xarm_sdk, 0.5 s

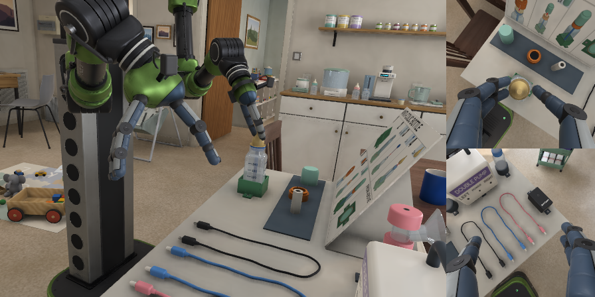R 549 -493 218, 43 -25 -87, -50 -87 0, 126, tips 0 -75 146, 12 74 147, -12 74 147. L 521 -39 176, 36 24 -90, 54 -84 -1, 36, tips 0 28 145, 12 -24 147, -12 -26 147. Camera 805 -854 369, -41 87 -28, 89 45 7
right.set_servo_cartesian([548.8, -492.8, 217.9, 179.8, -29.8, -29.8])
right.set_gripper_position(850)
right.move_thumb(0.0, -74.9, 145.6)
right.move_index(11.5, 73.7, 146.7)
right.move_middle(-11.5, 73.7, 146.7)
left.set_servo_cartesian([521.0, -38.7, 175.8, -179.4, -25.6, 32.1])
left.set_gripper_position(241)
left.move_thumb(0.0, 27.7, 145.4)
left.move_index(11.5, -24.5, 146.7)
left.move_middle(-11.5, -25.9, 146.9)

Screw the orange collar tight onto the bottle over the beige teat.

right.set_servo_cartesian([549.2, -492.8, 217.7, 179.8, -29.8, -29.8])
right.move_index(11.5, 73.6, 146.8)
right.move_middle(-11.5, 73.6, 146.8)
left.set_servo_cartesian([604.0, -21.8, 112.3, -179.6, -8.6, 32.2])
left.set_gripper_position(472)
left.move_thumb(0.0, 44.0, 145.3)
left.move_index(11.5, -43.1, 146.6)
left.move_middle(-11.5, -43.2, 146.8)
